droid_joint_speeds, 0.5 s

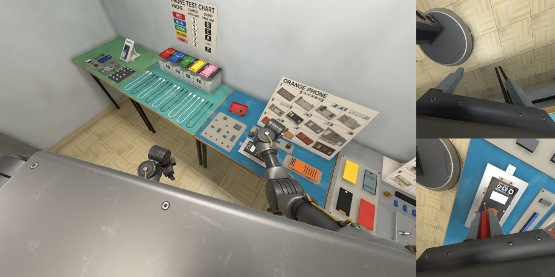R joints 27 -6 -19 66 52 -94 41, 551 -178 102, 0 0 -100, 96 28 0, 16. L joints -14 -7 17 110 -25 -96 -46, 309 287 64, 0 0 -100, 80 60 0, 94. Torso joints 945. Base. Camera 114 17 841, 50 13 -86, 26 -97 0

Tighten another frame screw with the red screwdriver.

[-0.02, 0.04, 0.20, 0.05, -0.99, 0.02, -1.16, 1.00, 0.00, 0.00, 0.00, 0.00, 0.00, 0.00, 0.00, 0.14, 0.000, 0.000, 0.000, 0.000]
